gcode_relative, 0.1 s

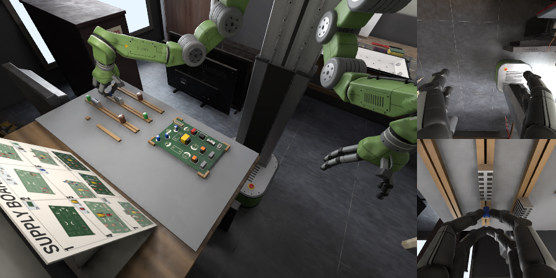R 502 -565 59, 1 -43 -90, 100 3 0, 6, tips 19 -11 146, 18 12 146, -18 5 145, -18 -5 145. L 370 378 118, 0 0 -100, 0 -100 0, 126, tips 18 74 147, 18 -74 147, -18 -74 147, -18 74 147. Base. Camera 844 175 579, -56 -33 -76, -57 82 5

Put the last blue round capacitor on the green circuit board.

T1 G91 G1 X1.5 Y8.1 Z9.2 A0.0 B0.0 C4.4 S0.0
